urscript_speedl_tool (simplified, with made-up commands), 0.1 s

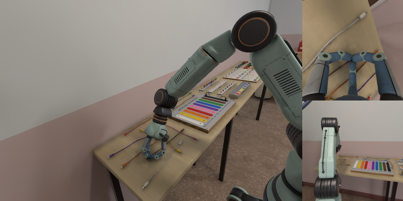R -54 477 470, -36 85 -39, -92 -26 28, 4, tips 0 -10 133, 7 4 131, -10 7 133. Base. Camera 495, -4 42 91, 100 9 0

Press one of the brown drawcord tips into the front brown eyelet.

speedl(in_tool([0.036, 0.020, -0.078, 0.00, 0.00, 0.00]), a=5)
rq_move(254)
set_thumb([0.000, 0.000, 0.000])
set_index([0.000, 0.000, 0.000])
set_middle([0.000, 0.000, 0.000])
set_base([0.000, 0.000, 0.00])
